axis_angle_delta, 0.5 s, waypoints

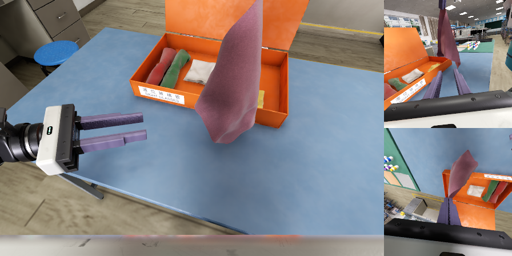R 417 -86 383, 42 -45 -79, 46 86 -24, 2. L 365 113 148, 31 -94 -18, -95 -31 0, 37. Base. Head 0 55. Camera 142 0 459, 57 0 -82, 0 -100 0

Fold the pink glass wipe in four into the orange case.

right position: 2.2 0.3 -0.2; rotation: 0.43 0.20 0.88 10.6; gripper: 0.0
base: 0.0 0.0 0.0
